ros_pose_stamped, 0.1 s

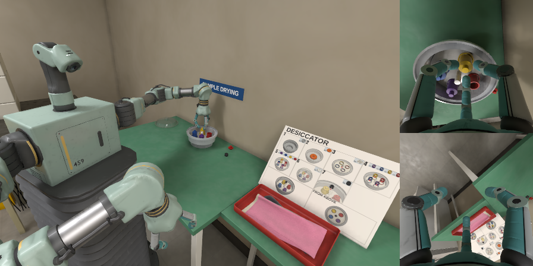R 489 -30 136, -1 39 -92, -1 92 39, 80, tips 0 -48 147, 41 24 147, -42 24 147. L 190 707 96, 0 0 -100, 18 98 0, 32, tips 0 24 146, 21 -12 146, -21 -12 146. Base. Camera 725 -332 616, -42 79 -44, 87 48 3
right_pose: {position: {x: 0.4890, y: -0.0298, z: 0.1357}, orientation: {x: 0.003, y: -0.980, z: -0.200, w: 0.003}}
right_gripper: {position: 0.0802}
right_thumb: {thumb_x: 0.0000, thumb_y: -0.0483, thumb_z: 0.1468}
right_index: {index_x: 0.0415, index_y: 0.0239, index_z: 0.1466}
right_middle: {middle_x: -0.0416, middle_y: 0.0241, middle_z: 0.1468}
left_pose: {position: {x: 0.1898, y: 0.7066, z: 0.0959}, orientation: {x: 0.088, y: 0.996, z: 0.001, w: 0.000}}
left_gripper: {position: 0.0319}
left_thumb: {thumb_x: 0.0000, thumb_y: 0.0239, thumb_z: 0.1463}
left_index: {index_x: 0.0208, index_y: -0.0122, index_z: 0.1461}
left_middle: {middle_x: -0.0207, middle_y: -0.0120, middle_z: 0.1462}
base: {forward: 0.0000, left: 0.0000, turn_left: 0.000}

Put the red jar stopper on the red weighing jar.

right_pose: {position: {x: 0.4891, y: -0.0298, z: 0.1357}, orientation: {x: 0.003, y: -0.980, z: -0.201, w: 0.003}}
right_gripper: {position: 0.0805}
right_thumb: {thumb_x: 0.0000, thumb_y: -0.0485, thumb_z: 0.1467}
right_index: {index_x: 0.0419, index_y: 0.0244, index_z: 0.1465}
right_middle: {middle_x: -0.0419, middle_y: 0.0244, middle_z: 0.1469}
left_pose: {position: {x: 0.1898, y: 0.7067, z: 0.1081}, orientation: {x: 0.088, y: 0.996, z: 0.001, w: 0.000}}
left_gripper: {position: 0.0322}
left_thumb: {thumb_x: 0.0000, thumb_y: 0.0239, thumb_z: 0.1462}
left_index: {index_x: 0.0211, index_y: -0.0123, index_z: 0.1461}
left_middle: {middle_x: -0.0201, middle_y: -0.0113, middle_z: 0.1461}
base: {forward: 0.0000, left: -0.0001, turn_left: 0.000}
